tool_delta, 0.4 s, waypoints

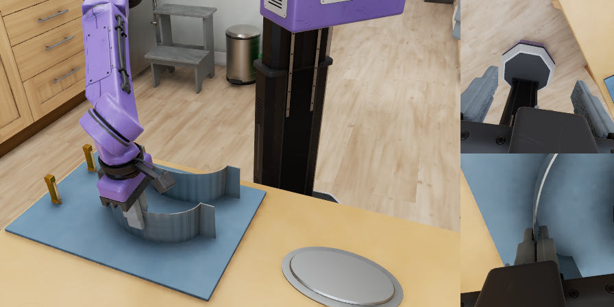R -172 533 579, 4 99 10, 38 -11 92, 6. L 427 239 723, 0 100 0, -91 0 -42, 94. Base. Camera 1349, -1 56 83, 100 1 0

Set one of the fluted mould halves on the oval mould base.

R499504468500500499494 B500500500
